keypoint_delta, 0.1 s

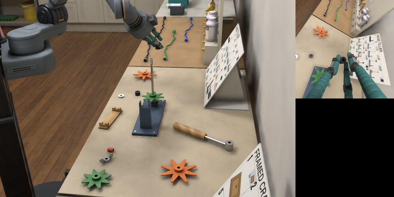R 23 517 1515, 44 67 59, 40 -74 54, 28. Base. Camera 792, -2 46 89, 100 4 0

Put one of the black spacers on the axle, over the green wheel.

R493493456507495502504501496 B500500500
